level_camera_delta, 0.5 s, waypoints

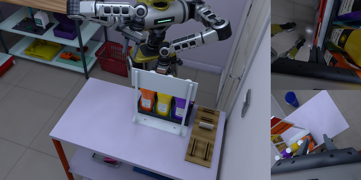R -29 762 991, -25 93 -28, -76 -1 66, 50. L 158 1014 1059, 2 99 -12, -37 -10 -92, 2. Base. Camera 1103, 0 72 70, 100 0 0

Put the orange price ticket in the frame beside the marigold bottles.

R500500500 L458535509503498507498 B500500500
